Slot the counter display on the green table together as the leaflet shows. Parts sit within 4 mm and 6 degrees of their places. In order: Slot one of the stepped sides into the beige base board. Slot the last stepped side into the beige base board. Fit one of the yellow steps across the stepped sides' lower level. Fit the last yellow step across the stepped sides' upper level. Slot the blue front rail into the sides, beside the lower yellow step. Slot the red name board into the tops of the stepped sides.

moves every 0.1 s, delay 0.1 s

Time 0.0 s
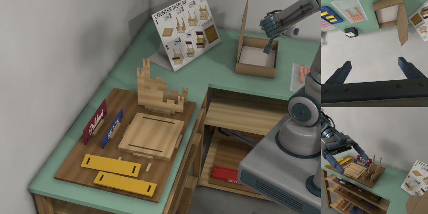C537 R619688628536544582410496542110e632608519

hold
B505500500
B516500500
B531500500
B545500500
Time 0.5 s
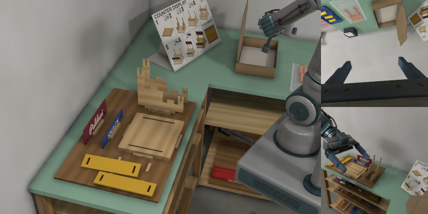C537 R616688630536544582410496542110e630608521

B554500500
B558500500
B556500500
B549500500
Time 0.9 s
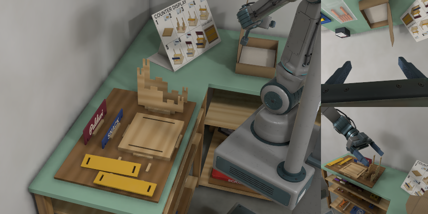C537 R598688645536544582410496542110e613608534

B538500500
B523500500
hold
hold
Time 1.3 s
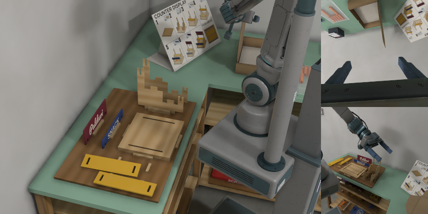C537 R586689654537544582410496543110e600608545

R490506491497504507500 B500500500
R475513485494508514500
R462519479491511519500
R459522474489514523500
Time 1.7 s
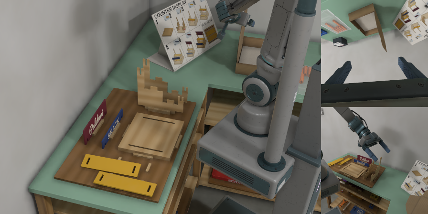C537 R580692650536554576414487550110e599608546

R456523473488515525500
R454524475488515526483
R455525477488515526500
R456524479488515526481
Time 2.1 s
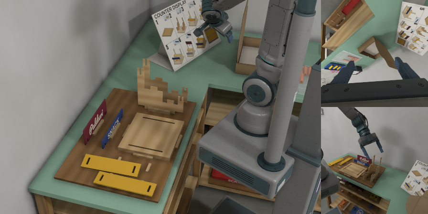C537 R559704637525580555439468573093e593608550

R455523482488515526500
R455522483488515526483
R454522482488515526500
R453523482488514526482
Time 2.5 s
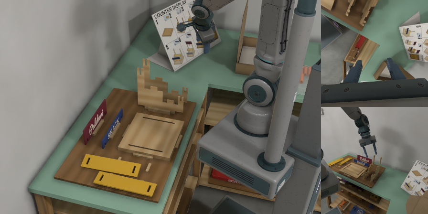C537 R540713628502593536470466589058e587608554

R454526484488514526500
R457527486489515526500
R466524491491513521500
R476520495493509516500
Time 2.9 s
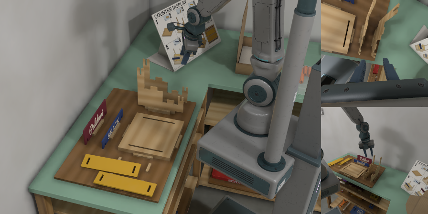C537 R523723622477594524498475597040e580609558

R480518497494508514500
R482518497494508513500
R483517498495507512500
R485516499495506511500
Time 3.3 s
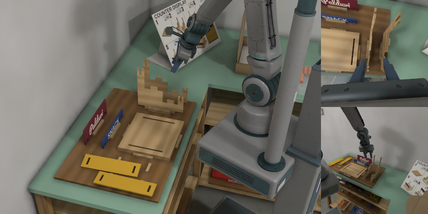C537 R513732621460590518514486598040e572611568

R486515499495506510500
R486515500495506510500
R485516501495506511500
R485517503496506510500
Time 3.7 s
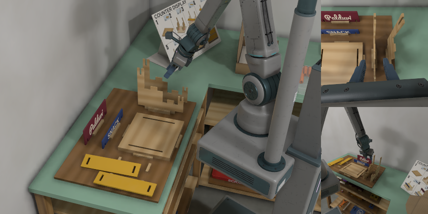C537 R508738620450585516523495597040e570613576

R490511503498504507500
hold
hold
hold
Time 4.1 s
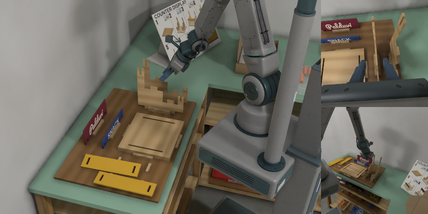C537 R504742621443581516528500596040e566616582

R507493505
R516487509
R522490513
R521501515
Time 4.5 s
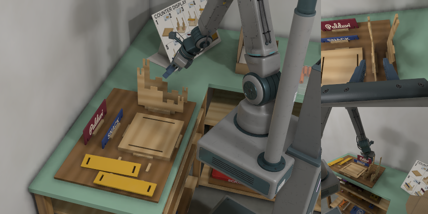C537 R509738624443581516528500596040e569615581

R512515511e500507518
R503526502
R489532491
R477534485
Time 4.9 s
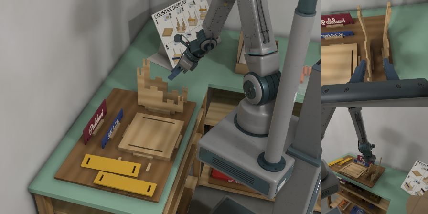C537 R513746627443581516528500596040e569618587

R472535489e448523509
R473534498e442527503
R476531503e447528499
R480528505e455527498
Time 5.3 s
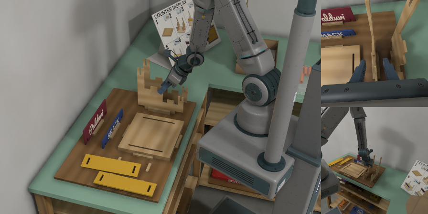C537 R501760623443581516528500596040e549627591

R485522505e464523497
R489516504e473518496
R494509502e485510496
hold
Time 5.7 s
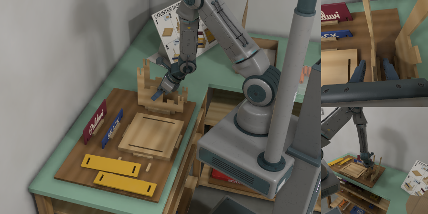C537 R495769625443581516528500596040e533637590

hold
R500499500500500500460
R500500500
hold
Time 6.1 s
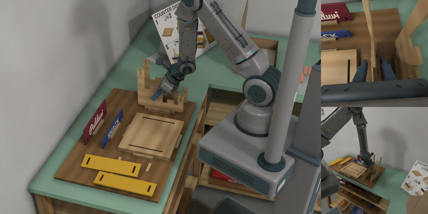C537 R495769625443581516528500596016e532638590

hold
hold
hold
R500488500e503491489
R499474498e510481481
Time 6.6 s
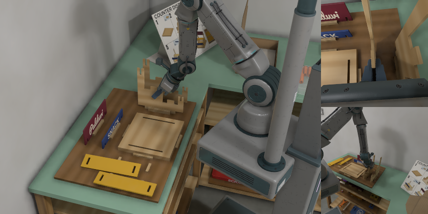C537 R495769625443581516528500596006e532638590

R495465487
R492465476
R488470465
R485476458
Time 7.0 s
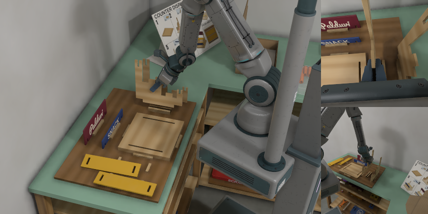C537 R492755618443581516528500596006e538628579

R483484454
R483491452e497493457
R483496451e490498451
R483499450e489502447
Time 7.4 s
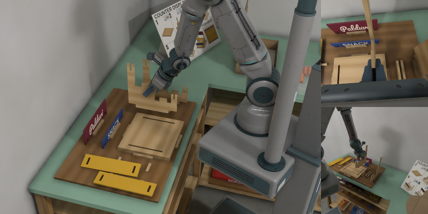C537 R486749598443581516528500596006e542621563

R487502450e490506445
R490505450e492509442
R494510450e491514439
R498516452500500500500e491521436
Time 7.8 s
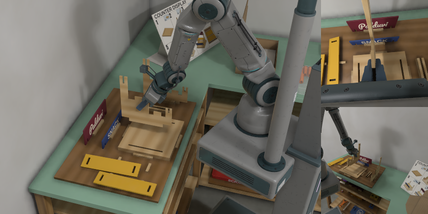C537 R481750577443581516528501596006e538623540

R500521460e489527440
R500523470e488531448
R501522483e487531460
R501518493e488527472
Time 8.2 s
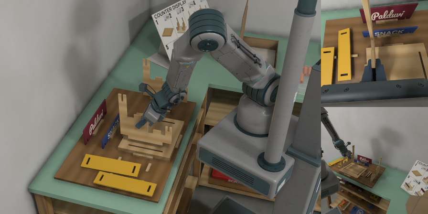C537 R481760561444581516528501596006e534634514

R500511498e492516486
R500504500
hold
hold
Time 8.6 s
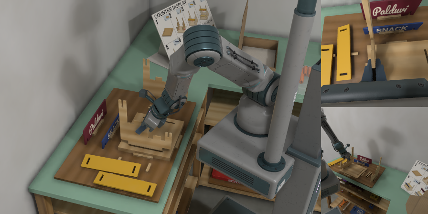C537 R481763560444581516528501596006e530642507

hold
R500501499
R499503499e498507493
R499504499e497510489
R500504500e497510490
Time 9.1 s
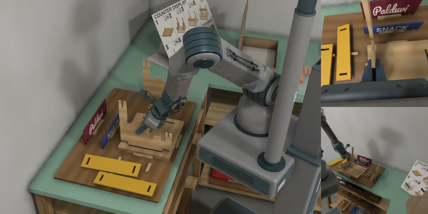C537 R481764560444581516528501596006e530643506

R501504501e497510491
R501505500e498511491
R500505500e498511491
R500504500e498510491
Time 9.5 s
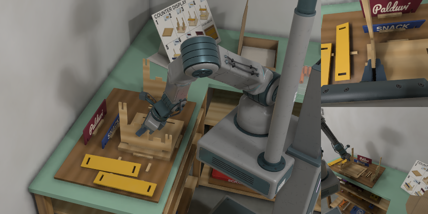C537 R481767560444581515528501596006e529647502

R500504501
R500504500
R500504500
R500504500
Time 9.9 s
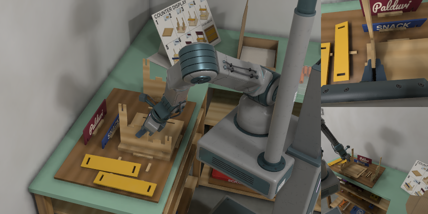C537 R481768560444581516528501596006e528651499

hold
hold
R500501500500500500528
hold
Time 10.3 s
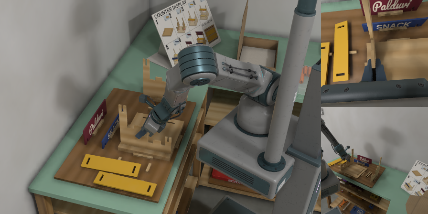C537 R481769560444581516528501596023e527652498

hold
hold
R502498500
R508489498
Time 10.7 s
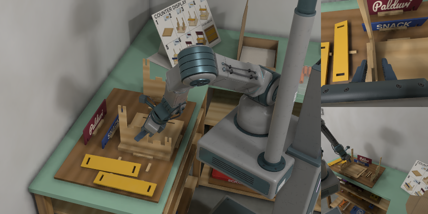C537 R481769560444581516528501596034e527652498

R513477497e522478497
R509464498e532466503
R502456503500500499500e536454519
R495454514e533448537
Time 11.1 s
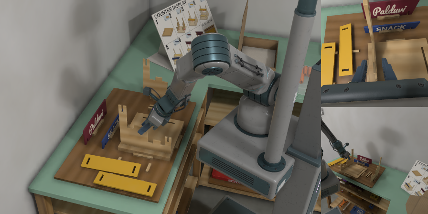C537 R484758559444581515527501596034e535643499

R494456525500500499506e528453549
R500465537e520464551
R509475546e512475548
R516484551
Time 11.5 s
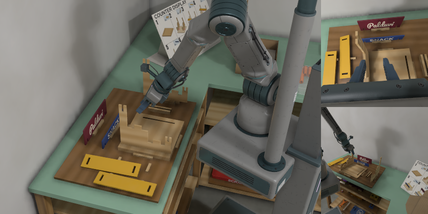C537 R484741571445582515527500596040e547624517

R520490551
R522494550
R523497550
R524499551500500499500
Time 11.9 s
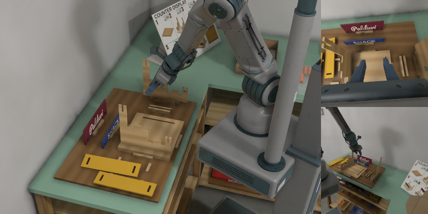C537 R492737593445582515527500596040e547619533

R525501551
R526504549
R527508548500501499500
R527512547
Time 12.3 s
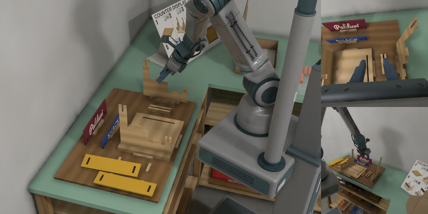C537 R504739617446582515528500596040e536624550

R526515546
R521520542
R514523537500500500500
R503524526
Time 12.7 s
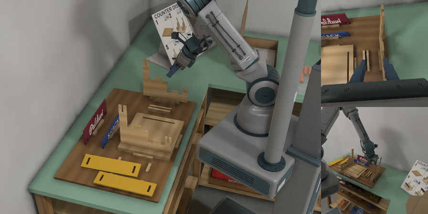C537 R512745634446583516528500596040e528631564

R496522515
R495513505500500500500
R498504501
hold
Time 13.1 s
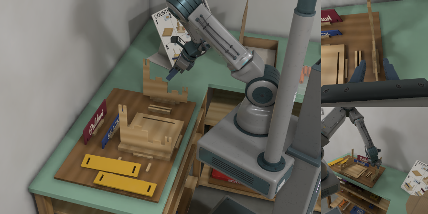C537 R511753640446583515528501596040e521641574

hold
R499501500
R494510502e491511501
R487520505e484520505
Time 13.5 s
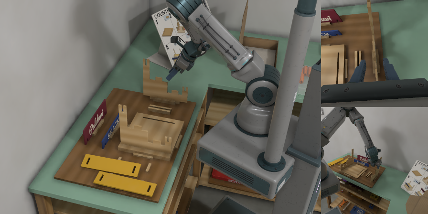C537 R511753640446583515528500596040e521641574

R481528506e482526508
R480531506e482528508
R482528505
R486521504
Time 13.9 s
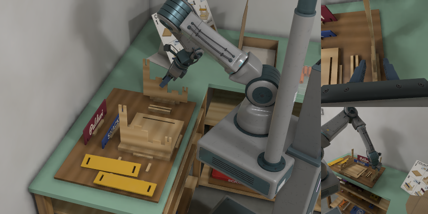C537 R503765642446583515528500596040e514651577

R493511503
R498504501
hold
hold
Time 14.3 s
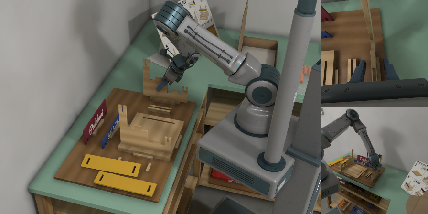C537 R500770643446583515528500596040e511656578

R500499500500500500460
hold
hold
hold
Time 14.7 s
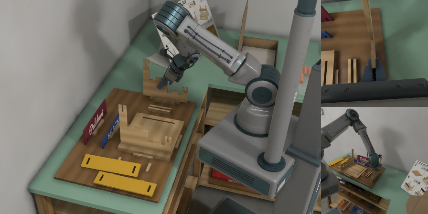C537 R500769643446583515528500596005e511656578

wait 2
R500488500
R500476498
R499466490
R497463480
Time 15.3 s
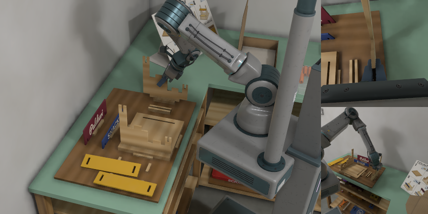C537 R500763642446583515528500596006e515649574

R494468468
R493477459
R491488454e512479460
R490497453500500500500
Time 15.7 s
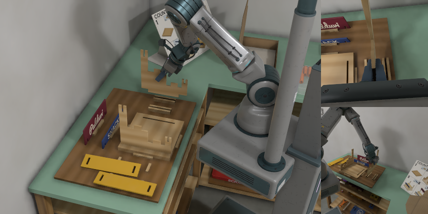C537 R498751630446583515528500596006e521638563

R490507453
R492514456
R495520465
R497523475
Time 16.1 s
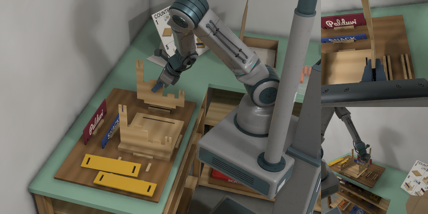C537 R495753610446583516528500596006e522635548

R498522487
R499518495
R500510499
hold
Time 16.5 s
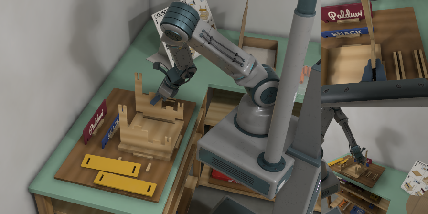C537 R494763603446583515528500596006e515644543

hold
hold
R500500500
hold
R500502500
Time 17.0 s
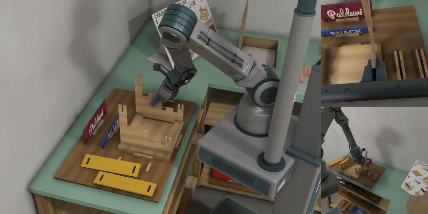C537 R494763603446583515528500596006e515644543

R500504500
R500504500
R500504500
R500504500
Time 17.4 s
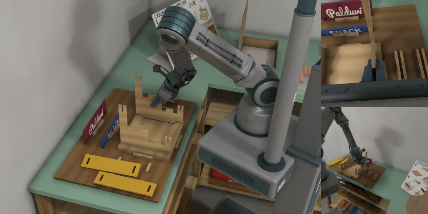C537 R494765603446583515528500596006e514645543

R500505500
R501505500
R501504500
R500504500
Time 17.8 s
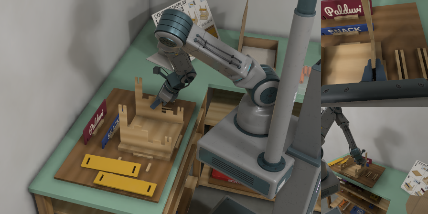C537 R494767603446583515528500596006e512648544

R500504500
R500505500
hold
R500501500
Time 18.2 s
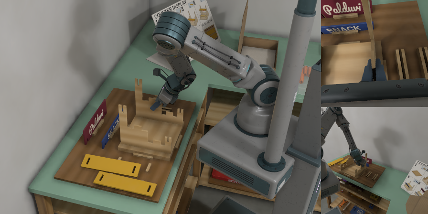C537 R494769603446583515528500596006e510650544

hold
hold
R500501500500500500528
hold
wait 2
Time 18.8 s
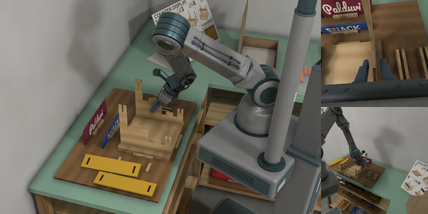C537 R493769603446583515528500596034e510650544

R504494499
R511484497
R510472494
R501464491
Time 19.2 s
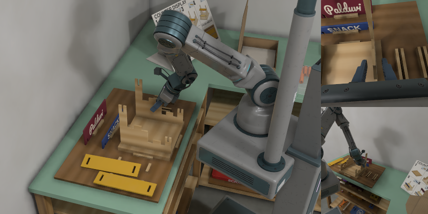C537 R495766603446583515528500596034e512647543

R488461485
R479463477
R475470467
R476479457
